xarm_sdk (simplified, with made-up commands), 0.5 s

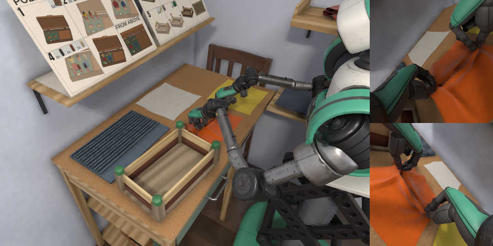R 475 -219 833, 3 -1 -100, 97 22 3, 0, tips 15 37 125, 24 47 125, 6 50 126, -10 43 56, -22 42 51. L 514 -57 830, 3 0 -100, -89 45 -3, 0, tips 16 -45 124, 23 -58 124, 6 -53 126, -10 -43 56, -22 -42 51. Base. Camera 177 732 1585, 35 -67 -65, -89 -46 0
right.set_servo_cartesian([475.3, -219.5, 832.6, 178.3, 0.8, 102.7])
right.set_gripper_position(0)
right.move_thumb(14.6, 37.3, 125.3)
right.move_index(24.3, 47.1, 124.7)
right.move_middle(6.5, 49.9, 126.5)
right.move_ring(-9.7, 43.2, 55.6)
right.move_little(-22.0, 41.8, 51.0)
left.set_servo_cartesian([514.3, -57.4, 830.3, -178.2, 0.9, -117.0])
left.set_gripper_position(0)
left.move_thumb(16.2, -44.5, 123.7)
left.move_index(23.0, -57.8, 123.7)
left.move_middle(5.7, -53.3, 125.6)
left.move_ring(-10.1, -43.0, 55.9)
left.move_little(-21.8, -41.6, 51.2)
base.move(0.0, 0.0, 0.0)

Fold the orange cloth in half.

right.set_servo_cartesian([477.5, -221.2, 853.6, 176.5, 1.6, 102.7])
right.move_thumb(20.7, 80.9, 101.4)
right.move_index(16.2, 27.9, 114.6)
right.move_middle(3.8, 28.3, 112.7)
right.move_ring(-9.8, 43.5, 55.5)
right.move_little(-21.7, 41.8, 51.0)
left.set_servo_cartesian([511.8, -56.0, 852.4, -176.0, 1.5, -117.5])
left.move_thumb(20.4, -80.7, 100.9)
left.move_index(20.8, -43.2, 117.2)
left.move_middle(4.5, -32.7, 112.9)
left.move_ring(-10.2, -43.3, 55.8)
left.move_little(-21.1, -40.8, 51.9)
base.move(-0.1, -0.1, 0.0)
